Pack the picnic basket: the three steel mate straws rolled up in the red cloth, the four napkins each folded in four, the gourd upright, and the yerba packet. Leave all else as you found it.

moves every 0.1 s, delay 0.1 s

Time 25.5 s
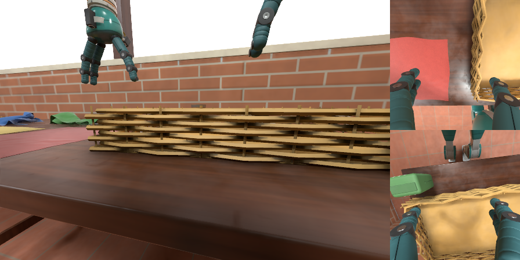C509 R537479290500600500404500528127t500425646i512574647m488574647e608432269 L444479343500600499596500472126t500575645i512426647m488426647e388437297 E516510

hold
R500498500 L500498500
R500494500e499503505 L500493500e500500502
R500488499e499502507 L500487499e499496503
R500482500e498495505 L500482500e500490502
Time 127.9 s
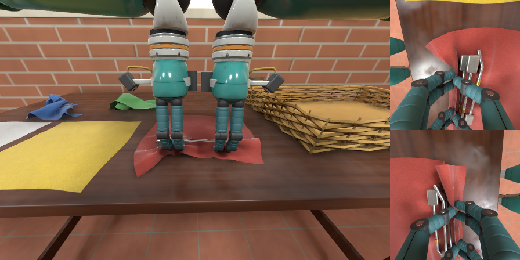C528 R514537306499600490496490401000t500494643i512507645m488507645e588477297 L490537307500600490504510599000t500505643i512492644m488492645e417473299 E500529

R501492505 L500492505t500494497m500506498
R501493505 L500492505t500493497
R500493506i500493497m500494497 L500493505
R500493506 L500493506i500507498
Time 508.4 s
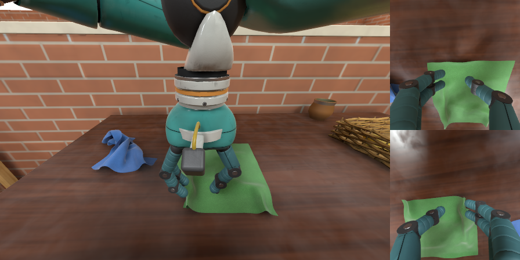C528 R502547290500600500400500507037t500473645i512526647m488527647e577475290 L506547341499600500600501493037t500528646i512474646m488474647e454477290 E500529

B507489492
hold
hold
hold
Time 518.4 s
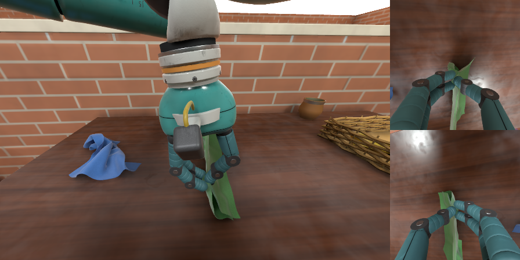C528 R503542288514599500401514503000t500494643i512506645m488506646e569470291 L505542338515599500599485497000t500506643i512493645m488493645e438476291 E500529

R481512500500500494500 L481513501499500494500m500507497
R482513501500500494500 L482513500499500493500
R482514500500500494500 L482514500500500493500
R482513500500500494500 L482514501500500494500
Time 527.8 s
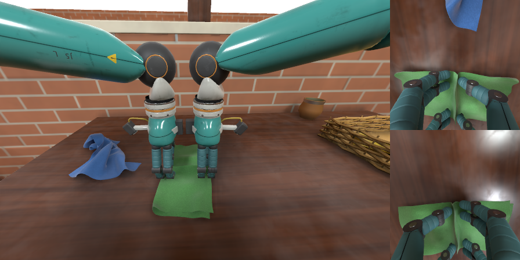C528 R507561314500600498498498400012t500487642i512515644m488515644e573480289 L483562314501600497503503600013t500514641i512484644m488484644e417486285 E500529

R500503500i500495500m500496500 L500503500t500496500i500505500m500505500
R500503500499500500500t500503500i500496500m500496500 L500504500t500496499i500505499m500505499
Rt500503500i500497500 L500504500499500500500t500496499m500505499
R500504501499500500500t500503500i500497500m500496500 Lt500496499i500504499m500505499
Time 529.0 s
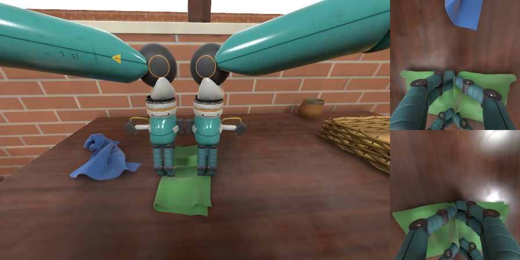C528 R507562314499600495498495400000t500494642i512509644m488507644e573481289 L483562314501600494503506600000t500508642i512492644m488490645e418486286 E500529

Rt500505498 L499503500i500505498
Rt500506498
Ri500493498m500494498 Lm500506498
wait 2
Rt500507497 Lm500506498
R501502500 L499501500
R501498500 L499497500
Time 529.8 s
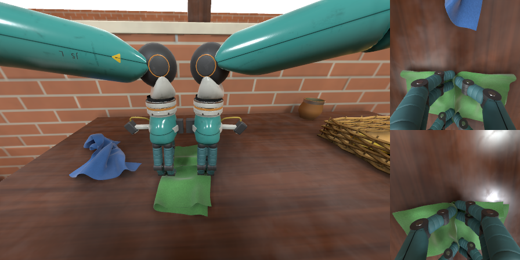C528 R507561314499600495498495400000t500494643i512508645m488507645e573481289 L483562314501600494503506600000t500508643i512492645m488491645e418486286 E500529

R501491500 L499490500i500506498
R500482500 L500482500t500493497m500506498
R500479500i500493497m500494497 L500479499
R500479499 L500479499500500501500
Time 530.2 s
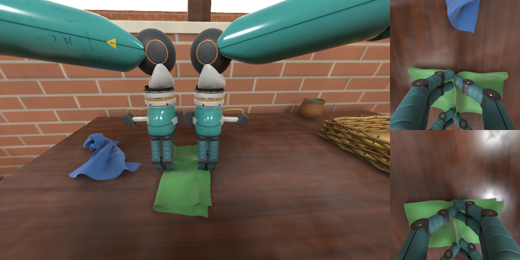C528 R507556314500600495498495400000t500494643i512507645m488507645e574478289 L483556314501600494503506600000t500508643i512492645m488492645e417483286 E500529

R500479500501500499500 L499480500i500506498m500506498
R500479500 L500479500501500500500
R500479499501501500500 L499479499502500500500t500493497
R500480499 L500479499
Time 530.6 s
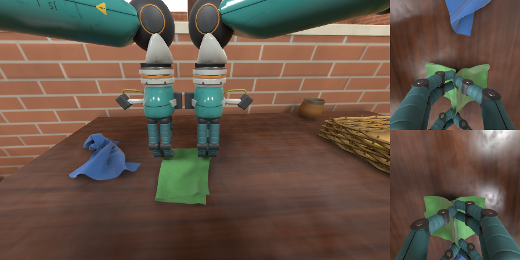C528 R507546314500600496497496400000t500494643i512507645m488507645e575473290 L483546314500600495503505600000t500507643i512493645m488493645e416478286 E500529

R501480499501500500500 L500479500501500501500
R501480500 L499480500
R500479500501500500500e501485500 L499479499501499500500
R500479499 L499480499501499500500
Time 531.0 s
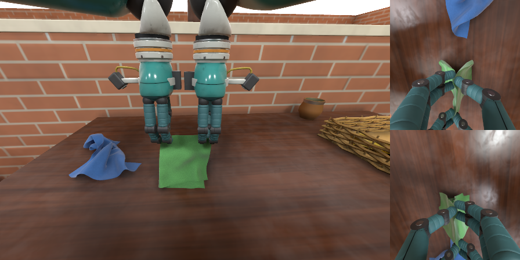C528 R507537313500600498497498400000t500494643i512507645m488507645e577468289 L483536314499600497502503600000t500507643i512493645m488493645e415473287 E500529

R501481499501500499500 L500481499501500500500
R501486500 L500486499501500500500
R501492500 L499491500
R500497500500500500500
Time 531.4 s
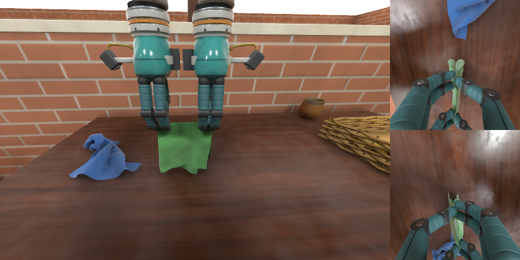C528 R507529313501600499497499400000t500494643i512507645m488507645e577463289 L483529314500600499502501600000t500507643i512493645m488493645e414469287 E500529

hold
hold
hold
hold
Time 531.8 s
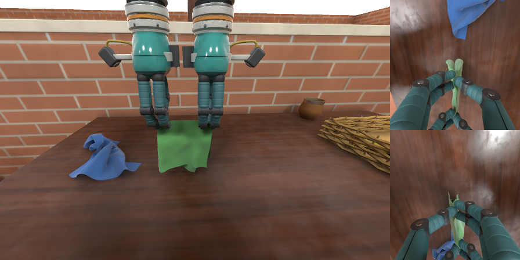C528 R507529313501600500497500400000t500494643i512507645m488507645e577462289 L483528314500600499502501600000t500507643i512493645m488493645e414468287 E500529

hold
L500501500
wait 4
R500501500500500503500 L499499500500500503500
R499501500500500506500 L499496500500500507500
R498501500500500510500 L500493500500500510500
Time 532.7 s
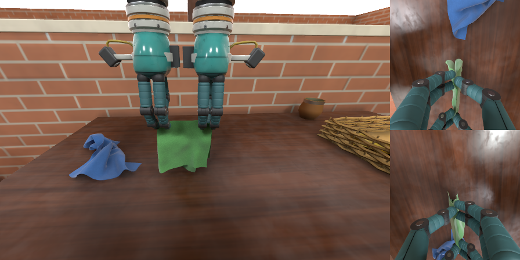C528 R507529313499600499497499400000t500494643i512507645m488507645e578463289 L483528314498600499502501600000t500507643i512493645m488493645e415468287 E500529

R497502500500500513500 L499492500500500513500
R496503500500500514500 L499492500500500514500
R496503500500500514500i500494498 L499492500500500514500
R496502500500500514500 L499492499500500514500e524484504
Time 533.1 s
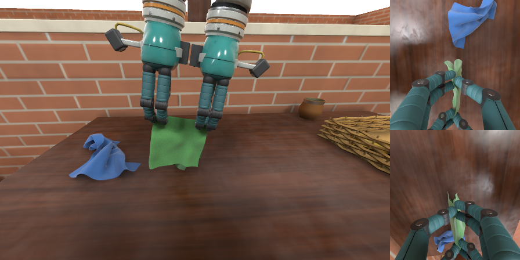C528 R505529313482598500497499400000t500494643i512507645m488507645e585467287 L482525314480598499502501600000t500507643i512493645m488493645e423463289 E500529

R495502500500500514500 L499492499500500514500e525478502
R495502500500500514500 L499492500500500513500m500506498e526478501
R495502500500500514500t500507497 L499492500500500513500e527479499
R494503499500500513500 L499493500500500514500e528482498
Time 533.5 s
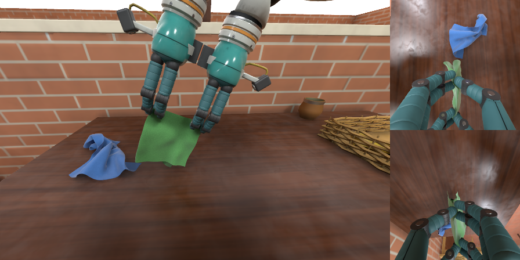C528 R502530313461592500497499400000t500494643i512507645m488507645e593473284 L481521314460592499502502600000t500507643i512493645m488494645e434455290 E500529

R494501500500500514500 L499491500501500514500t500492497i500506498e529483497
R494502500500500514500i500493497 L499492499500500514500e528485497
R493501500500500514500m500493497 L499492500500500514500e529487496
R492501499500500513500 L498493500500500513500i500507497m500506497e528489494
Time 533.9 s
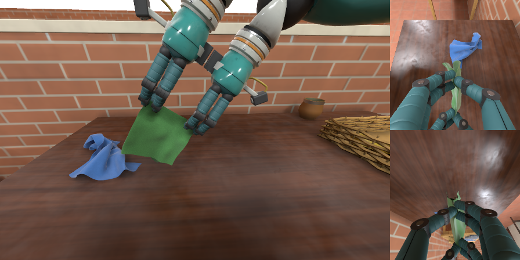C528 R499530313443582500498498400000t500494643i512507645m488507645e599480280 L480517313442581499501502600000t500507643i512493645m488494645e447447289 E500529

R491500500500500513500 L499492500500500513500t500492496m500507497e528489492
R491501499500500514500 L499492500500500514500e529493492
R491502499500500514500 L498494500500500514500e528496493
R490498500500500514500 L498492500500500513500e527495491
